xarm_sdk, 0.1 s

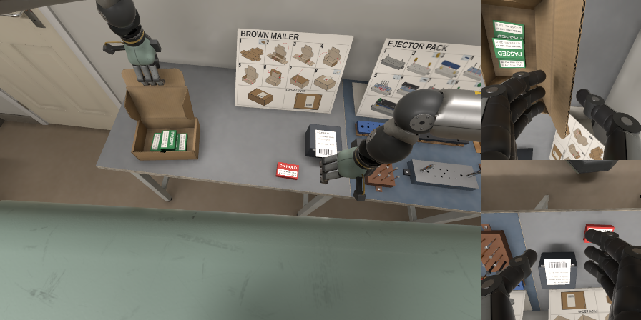R 367 -274 199, 10 1 -99, 1 100 1, 61, tips 0 -40 145, 23 38 147, 0 38 147, -23 38 147. L 656 305 275, 18 1 -98, 98 7 18, 39, tips 0 29 145, 23 -27 146, 0 -28 147, -23 -28 146. Base. Head 3 66. Camera 117 2 822, 41 2 -91, 5 -100 0
right.set_servo_cartesian([366.5, -273.9, 199.3, 179.6, 5.9, 179.5])
right.set_gripper_position(409)
right.move_thumb(0.0, -40.0, 145.1)
right.move_index(23.0, 38.2, 146.7)
right.move_middle(0.0, 38.4, 146.8)
right.move_ring(-23.0, 38.2, 146.7)
left.set_servo_cartesian([656.0, 305.4, 275.0, 169.8, 0.3, 94.0])
left.set_gripper_position(264)
left.move_thumb(0.0, 29.2, 145.0)
left.move_index(23.0, -27.3, 146.4)
left.move_middle(0.0, -27.7, 147.1)
left.move_ring(-23.0, -27.7, 146.4)
base.move(0.0, 0.0, 0.0)
head.move(3.1, 65.5)

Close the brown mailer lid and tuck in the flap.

right.set_servo_cartesian([366.0, -273.5, 199.7, 179.7, 6.0, 179.5])
right.set_gripper_position(416)
right.move_thumb(0.0, -40.2, 145.1)
right.move_index(23.0, 38.7, 146.7)
right.move_middle(0.0, 38.6, 146.8)
right.move_ring(-23.0, 38.7, 146.7)
left.set_servo_cartesian([657.5, 306.4, 245.4, 160.8, 0.5, 93.9])
left.set_gripper_position(262)
left.move_thumb(0.0, 28.9, 145.0)
left.move_index(23.0, -27.0, 146.4)
left.move_middle(0.0, -27.6, 147.1)
left.move_ring(-23.0, -28.0, 146.4)
base.move(0.0, 0.1, 0.0)
head.move(3.0, 65.4)
